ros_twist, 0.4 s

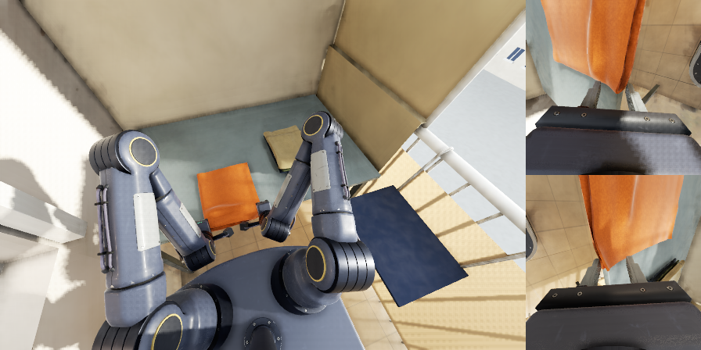R 350 -115 808, 63 0 -78, 78 0 63, 46. L 346 110 807, 63 0 -77, -77 0 -63, 46. Base. Camera 41 -23 1542, 54 -17 -83, -31 -95 0

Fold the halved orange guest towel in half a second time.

right_twist: {linear: {x: -0.041, y: 0.000, z: 0.012}, angular: {x: -0.01, y: 0.09, z: 0.00}}
right_gripper: {position: 0.046}
left_twist: {linear: {x: -0.038, y: 0.001, z: 0.013}, angular: {x: 0.00, y: 0.09, z: 0.00}}
left_gripper: {position: 0.046}
cmd_vel: {linear: {x: 0.000, y: 0.000}, angular: {z: 0.000}}
